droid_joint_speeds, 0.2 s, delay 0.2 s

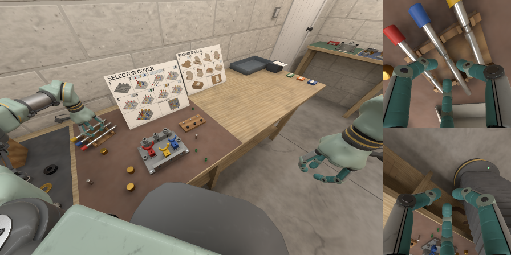R joints 107 64 -97 127 -116 112 54, 376 -298 993, 0 0 -100, -88 47 0, 23, tips 0 -20 147, 16 10 146, -16 9 146. L joints 86 78 -97 68 -115 95 35, 413 646 866, 0 0 -100, 28 96 0, 38, tips 0 27 146, 23 -13 147, -23 -13 147. Torso joints 341. Base. Head 15 46. Camera 102 22 1376, 67 18 -72, 26 -97 0

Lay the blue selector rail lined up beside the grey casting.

[0.00, 0.00, 0.00, 0.00, 0.00, 0.00, 0.00, 0.84, 0.000, 0.000, 0.000, 0.000, 0.000, 0.000, 0.000, 0.000, 0.000, -0.01, 0.00, 0.00, 0.00, 0.01, -0.01, 0.01, 0.74, 0.000, 0.000, 0.000, 0.000, 0.000, 0.000, 0.000, 0.000, 0.000, 0.000, 0.000, 0.000, 0.00, 0.00, 0.00]
